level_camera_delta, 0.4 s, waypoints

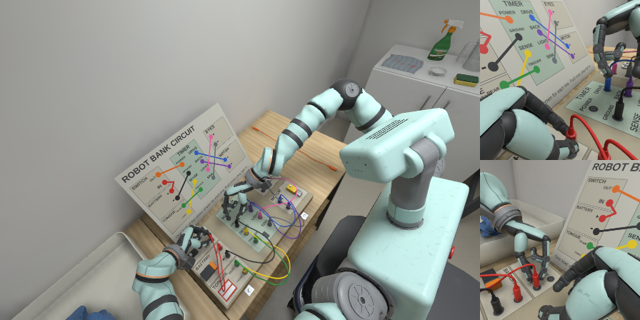R -76 611 292, -16 73 -66, -97 1 24, 12, tips 13 22 104, 12 57 105, 5 37 63. L -158 663 244, 63 75 20, 26 4 -97, 2, tips 13 -29 104, 15 -49 106, 5 -38 53. Base. Camera 1568, -7 77 64, 100 9 0

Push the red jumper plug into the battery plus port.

R500500500500500500501t500500500i500500500m500500500 L500500500500500500508t501505500i500495500m500500500 B500500500
